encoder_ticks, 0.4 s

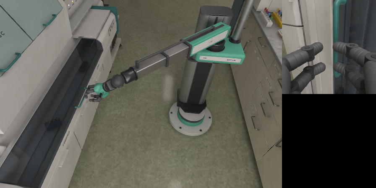R joints 46 161 202 -41 -56 57, 637 -796 92, 0 -78 -62, 0 -62 78, 14, tips 18 -16 146, 18 14 145, -18 14 145, -18 -14 145. Torso joints 784. Camera 1388 -372 990, -67 -9 -74, -14 99 0
2569,161,202,1579,1410,2702,14,18,-16,146,18,14,145,-18,14,145,-18,-14,145,784

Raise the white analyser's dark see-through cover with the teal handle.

2595,181,221,1655,1397,2643,20,18,-18,147,18,18,147,-18,18,146,-18,-19,147,785
